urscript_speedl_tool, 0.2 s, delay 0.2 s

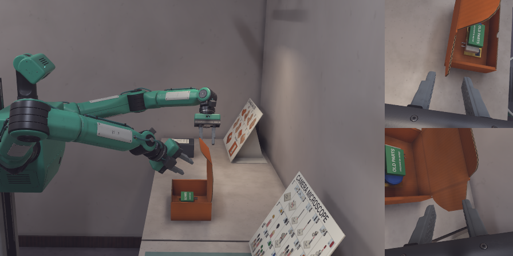R -15 523 1444, 67 55 50, 64 -77 -1, 40. L 75 538 1796, 1 83 -55, -100 -1 -3, 40. Base. Camera 757, 1 26 97, 100 -2 0

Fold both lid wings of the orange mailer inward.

speedl(in_tool([-0.026, 0.015, 0.005, 0.30, 0.03, 0.16]), a=5) # right
rq_move(162) # right
speedl(in_tool([0.000, 0.000, 0.000, 0.00, 0.00, 0.00]), a=5) # left
rq_move(163) # left
set_base([0.000, 0.000, 0.00])
